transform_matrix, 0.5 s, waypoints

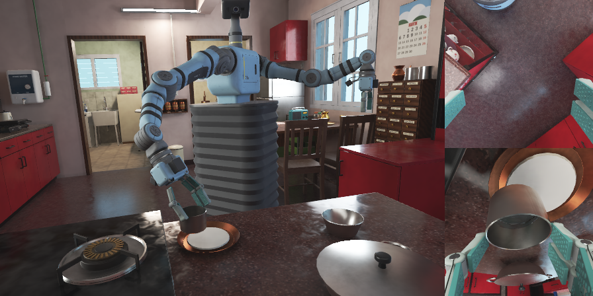R 225 -652 116, 57 4 -82, 4 100 8, 74. L 552 212 307, 0 0 -100, 0 100 0, 120. Camera 678 -1218 421, -52 83 -20, 85 52 -4
right matrix: -0.818 0.045 0.573 0.225 0.083 0.996 0.041 -0.652 -0.569 0.081 -0.818 0.116; gripper: 0.074
left matrix: -1.000 -0.001 0.000 0.552 -0.001 1.000 0.000 0.212 0.000 0.000 -1.000 0.307; gripper: 0.120

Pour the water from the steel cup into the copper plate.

right matrix: -0.919 -0.149 0.366 0.214 -0.144 0.989 0.042 -0.647 -0.368 -0.014 -0.930 0.104; gripper: 0.062
left matrix: -1.000 -0.001 0.000 0.552 -0.001 1.000 0.000 0.212 0.000 0.000 -1.000 0.306
